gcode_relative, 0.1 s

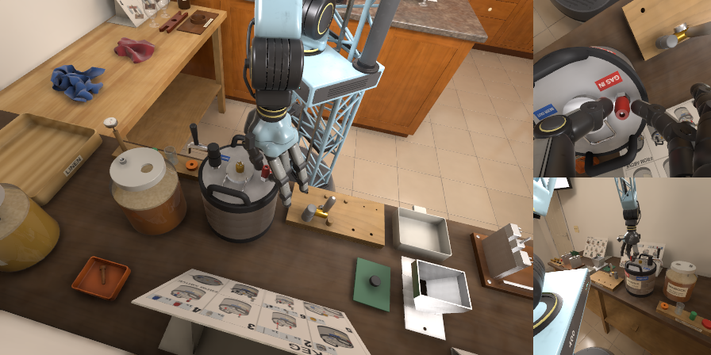R 432 421 244, -1 0 -100, -29 96 0, 23, tips 0 -24 175, 30 98 175, 0 22 177, -30 97 175. Base. Camera 665 782 763, -34 -51 -79, -88 47 7

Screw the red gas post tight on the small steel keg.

G91 G1 X0.0 Y0.0 Z0.0 A0.0 B0.0 C10.4 S26.7
M100 (index) 0.0 8.1 -5.0
M100 (middle) 0.0 1.2 0.0
M100 (ring) 0.0 8.5 -5.0
